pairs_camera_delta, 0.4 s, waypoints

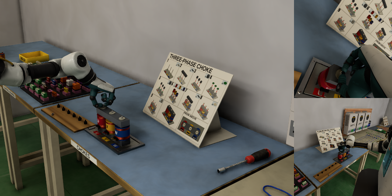R -165 38 1488, 1 94 35, 89 -17 43, 0, tips 18 36 106, 19 57 108, 7 44 64, -9 41 57, -21 40 52. Base. Camera 663, -1 -94 -35

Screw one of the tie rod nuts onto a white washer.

position x=-2 y=+1 z=-1 rotation rx=+0.5 ry=+43.6 rz=+16.7 thumb thumb_x=+1 thumb_y=+5 thumb_z=-3 index index_x=+1 index_y=-6 index_z=-4 middle middle_x=+0 middle_y=+1 middle_z=-2 ring ring_x=-1 ring_y=+2 ring_z=-1 little little_x=+0 little_y=+1 little_z=-1 | base forward=+0 left=+0 turn_left=+0.0
